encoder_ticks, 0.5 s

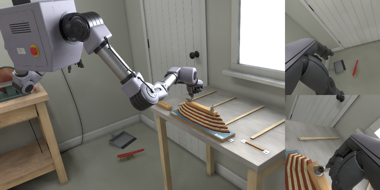R joints 1 33 93 38 -47 -6, 524 -450 131, 17 2 -98, 98 11 17, 0, tips 21 44 80, 20 48 125, 5 43 75, -11 40 66, -27 38 60. L joints 4 31 130 26 -92 19, 460 354 294, 1 0 -100, -100 1 -1, 96, tips 15 12 123, 26 -105 124, 5 -106 125, -16 -106 122, -39 -100 104. Torso joints 657. Base. Camera -665 -887 661, 78 51 -36, 50 -86 -13
2063,2428,3111,2481,1509,1976,0,21,44,80,20,48,125,5,43,75,-11,40,66,-27,38,60,2096,2402,3524,2344,1002,2260,96,15,12,123,26,-105,124,5,-106,125,-16,-106,122,-39,-100,104,657,0,0,2048

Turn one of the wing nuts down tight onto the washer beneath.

1991,2448,3176,2460,1529,2028,0,21,44,81,20,47,124,5,43,75,-11,40,67,-27,38,59,2095,2404,3524,2345,1003,2261,96,15,12,123,26,-105,124,5,-106,125,-16,-106,122,-40,-100,104,657,0,0,2048
